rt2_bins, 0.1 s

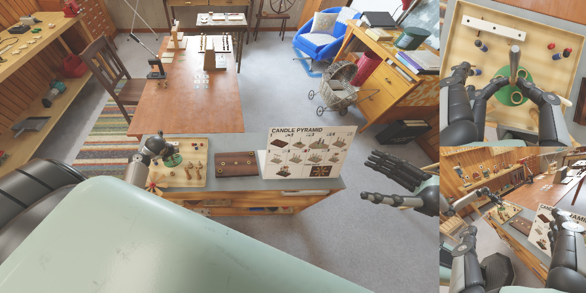R 426 -282 445, 25 93 -27, 94 -30 -14, 126, tips 0 -75 145, 23 74 147, 0 74 147, -23 74 147. L 432 441 115, 37 23 -90, 53 -85 0, 8, tips 0 14 144, 23 -78 145, 0 -12 146, -23 -78 145. Base. Head 22 56. Camera 118 26 835, 52 21 -83, 38 -93 0

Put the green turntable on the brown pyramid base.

0 128 128 128 128 128 128 0 128 128 128 128 128 128 128 128 128 128 128 128 135 115 140 129 124 122 255 128 128 128 128 128 128 128 128 128 128 128 128 128 128 128 128 128
